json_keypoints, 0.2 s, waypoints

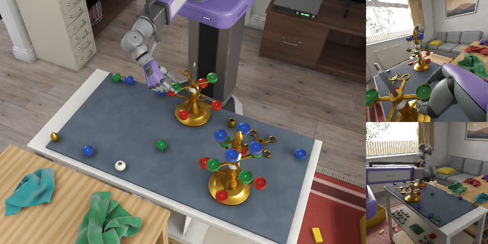R 587 212 198, -41 58 -71, 82 57 0, 21, tips 15 17 122, 16 72 123, 7 32 71, -8 28 65, -17 31 56. Base. Camera 1427 774 1163, -56 -35 -76, -53 85 0
{"arm": {"points": [636.4, 142.5, 282.4, 570.8, 200.1, 197.7, 604.1, 223.5, 197.5], "thumb": [15.4, 16.7, 121.8], "index": [15.6, 72.5, 122.8], "middle": [6.8, 32.3, 70.8], "ring": [-8.1, 28.4, 65.2], "little": [-17.0, 30.6, 56.4]}, "base": [0.0, 0.0, 0.000]}

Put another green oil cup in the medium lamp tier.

{"arm": {"points": [649.7, 137.0, 290.9, 580.5, 189.0, 204.4, 619.6, 218.0, 204.3], "thumb": [15.4, 10.7, 121.8], "index": [15.5, 80.5, 122.8], "middle": [6.8, 32.8, 75.3], "ring": [-8.1, 28.4, 67.7], "little": [-17.0, 30.6, 59.4]}, "base": [-0.1, 0.0, 0.000]}
